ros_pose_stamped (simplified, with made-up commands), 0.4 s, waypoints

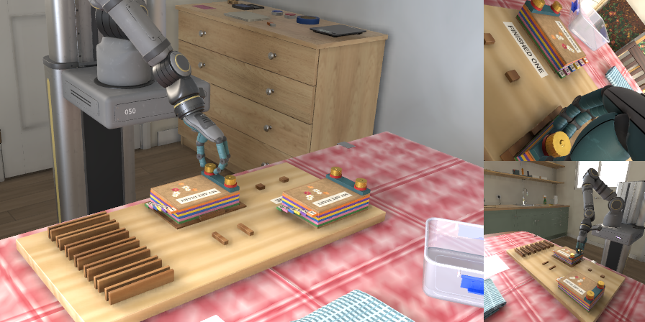R 438 12 84, 0 -1 -100, 97 25 0, 31, tips 13 18 104, 21 61 105, 6 61 105. Base. Camera 1417 -648 600, -73 56 -39, 59 81 4
pose: {position: {x: 0.4382, y: 0.0124, z: 0.0837}, orientation: {x: 0.613, y: 0.790, z: -0.004, w: 0.003}}
gripper: {position: 0.0310}
thumb: {thumb_x: 0.0131, thumb_y: 0.0176, thumb_z: 0.1042}
index: {index_x: 0.0205, index_y: 0.0610, index_z: 0.1049}
middle: {middle_x: 0.0056, middle_y: 0.0614, middle_z: 0.1055}
base: {forward: 0.0000, left: 0.0000, turn_left: 0.000}

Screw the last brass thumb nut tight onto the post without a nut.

pose: {position: {x: 0.4380, y: 0.0102, z: 0.0848}, orientation: {x: 0.528, y: 0.849, z: -0.001, w: 0.001}}
thumb: {thumb_x: 0.0131, thumb_y: 0.0177, thumb_z: 0.1042}
index: {index_x: 0.0205, index_y: 0.0611, index_z: 0.1049}
middle: {middle_x: 0.0055, middle_y: 0.0614, middle_z: 0.1054}
base: {forward: 0.0002, left: -0.0001, turn_left: 0.000}
